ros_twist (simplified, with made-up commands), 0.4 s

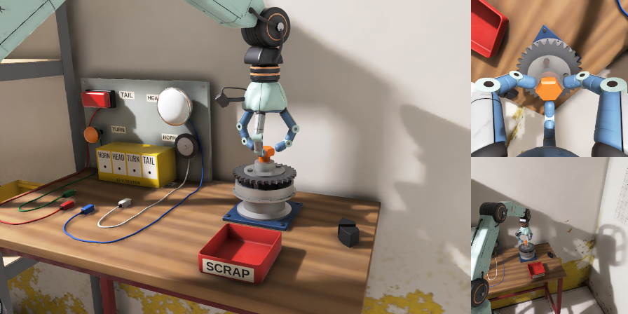R 541 -143 139, 0 0 -100, 89 45 0, 46, tips 0 -31 132, 27 15 133, -27 15 133. Camera -100 -648 365, 71 65 -28, 67 -74 -1

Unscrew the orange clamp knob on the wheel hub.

twist: {linear: {x: 0.001, y: 0.001, z: 0.000}, angular: {x: -0.03, y: -0.01, z: -2.21}}
gripper: {position: 0.047}
thumb: {thumb_x: 0.000, thumb_y: 0.000, thumb_z: 0.000}
index: {index_x: 0.000, index_y: 0.000, index_z: 0.000}
middle: {middle_x: 0.000, middle_y: 0.000, middle_z: 0.000}
